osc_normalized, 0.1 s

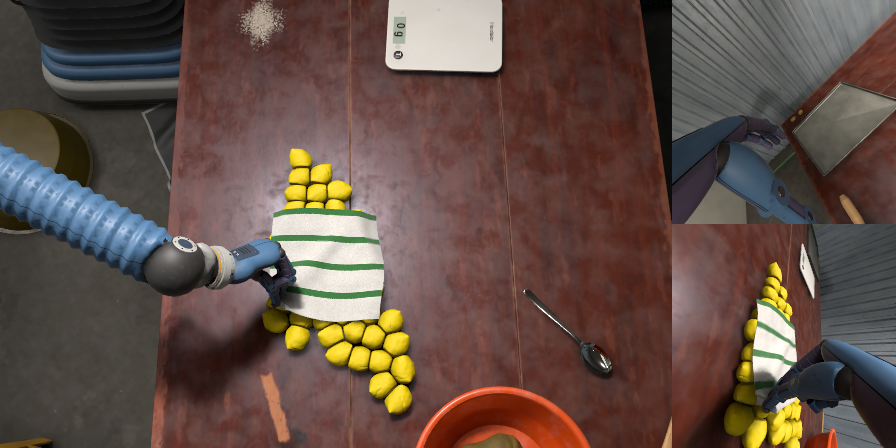R 573 -1001 823, 32 -36 -87, 68 73 -5, 0, tips 15 25 145, 16 39 141, 6 37 71, -9 35 60. L 804 -3 1059, 0 0 -100, -100 0 0, 116, tips 15 27 139, 23 -111 142, 6 -111 142, -11 -111 137. Camera 758 -1289 2051, -7 31 -95, 100 0 -7

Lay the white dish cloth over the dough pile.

[0.002, 0.005, -0.025, 0.000, 0.000, 0.000, 1.00, 0.000, 0.000, 0.000, 0.000, 0.000, 0.000, 0.000, 0.000, 0.000, 0.000, 0.000, 0.000, 0.000, -0.001, 0.000, 0.000, 0.000, 0.000, -1.00, 0.000, 0.000, 0.000, 0.000, 0.000, 0.000, 0.000, 0.000, 0.000, 0.000, 0.000, 0.000]
